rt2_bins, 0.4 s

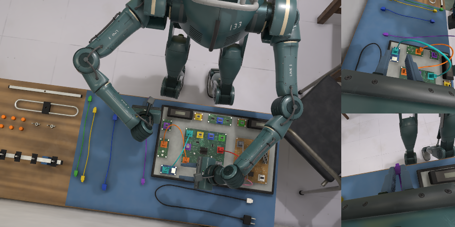R 351 -208 94, -69 -2 -73, -4 100 0, 13. L 606 -37 159, -1 -74 -68, -100 1 0, 34. Base. Camera 666 -87 1420, -21 -2 -98, -14 99 1

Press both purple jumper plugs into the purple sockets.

0 141 107 195 128 93 102 255 128 128 128 128 128 128 177 128 128 128
